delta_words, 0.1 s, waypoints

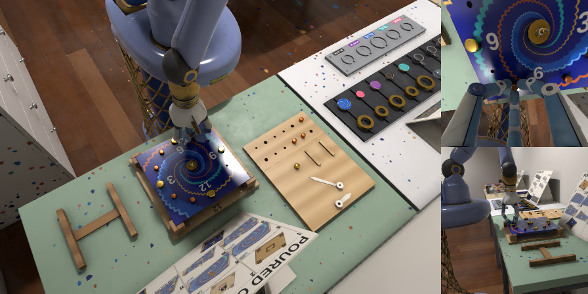R -73 659 423, 0 100 0, -99 0 12, 12, tips 0 -14 145, 12 7 144, -13 7 145. Base. Camera 715, 1 86 50, 100 -1 0

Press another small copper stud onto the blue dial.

R right 0 tipaway 0 open 1t500500500i501500501m499501500 B500501500
